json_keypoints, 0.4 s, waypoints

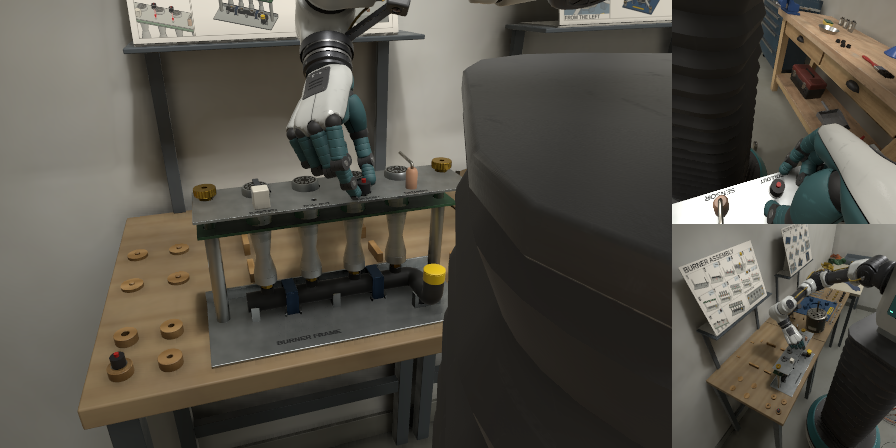R 244 -304 191, -39 9 -92, 21 98 1, 18, tips 15 24 124, 15 70 125, 6 43 73, -10 41 65, -22 39 59. Base. Camera 156 217 393, 20 -88 -44, -98 -21 -2
{"arm": {"points": [290.4, -314.0, 301.3, 240.3, -322.1, 190.9, 248.1, -285.1, 191.2], "thumb": [15.2, 23.7, 124.2], "index": [15.3, 69.8, 125.0], "middle": [5.9, 43.1, 73.2], "ring": [-10.4, 40.7, 64.9], "little": [-21.9, 39.4, 58.7]}, "base": [0.0, 0.0, 0.000]}

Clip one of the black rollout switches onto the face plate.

{"arm": {"points": [292.6, -312.7, 314.6, 240.7, -321.1, 205.0, 248.7, -283.5, 205.1], "thumb": [15.0, 22.6, 124.3], "index": [14.8, 70.6, 124.9], "middle": [6.2, 43.1, 73.0], "ring": [-10.4, 40.8, 65.4], "little": [-21.6, 39.3, 59.0]}, "base": [0.0, 0.0, -0.001]}
